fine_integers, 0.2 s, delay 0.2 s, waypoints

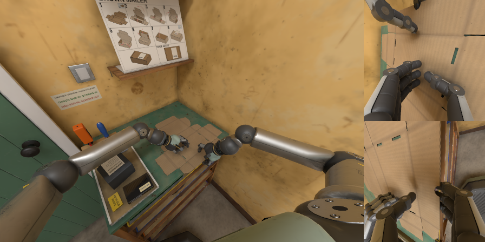R 487 -249 858, 46 22 -86, -79 -35 -50, 34, tips 0 -27 145, 23 25 147, 0 25 146, -23 26 147. L 573 -158 860, 15 -64 -75, -41 65 -64, 5, tips 0 8 141, 23 -15 147, 0 -15 146, -23 -15 147. Base. Head -16 41. Camera 134 -24 1467, 73 -21 -66, -28 -96 0
48676,-24898,85839,-22347,14531,-3767,3439,0,-2660,14471,2303,2539,14669,0,2549,14647,-2303,2585,14674,57324,-15850,85997,7081,-28456,10986,509,0,816,14104,2303,-1493,14666,0,-1463,14623,-2303,-1499,14663,0,0,0,-2787,7144

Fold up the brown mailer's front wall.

50247,-24246,89090,-22403,14559,-3702,3435,0,-2704,14534,2303,2528,14675,0,2483,14665,-2303,2454,14687,57360,-15888,85265,7107,-28451,10936,2485,0,2830,14813,2303,-1453,14679,0,-1544,14648,-2303,-1460,14664,-2,-19,-11,-2790,7149
